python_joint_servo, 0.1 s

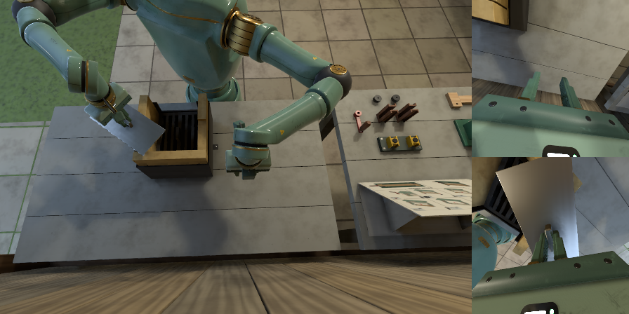R joints 120 7 -92 83 -110 112 -45, 503 20 995, -1 1 -100, 99 -12 -1, 12. L joints 138 74 -113 102 143 -122 -81, 470 432 989, 0 -1 -100, -51 86 -1, 40. Torso joints 219. Base. Camera 657 497 1645, -31 -16 -94, -47 88 0
right.servo_j([2.098, 0.131, -1.605, 1.448, -1.919, 1.960, -0.778])
right.gripper.move(0.012)
left.servo_j([2.413, 1.299, -1.968, 1.782, 2.495, -2.121, -1.415])
left.gripper.move(0.040)
torso.move(0.219)
base.move(0.000, 0.000, 0.000)

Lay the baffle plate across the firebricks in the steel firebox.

right.servo_j([2.112, -0.009, -1.599, 1.361, -1.883, 1.939, -0.976])
right.gripper.move(0.000)
left.servo_j([2.410, 1.308, -1.966, 1.748, 2.484, -2.134, -1.450])
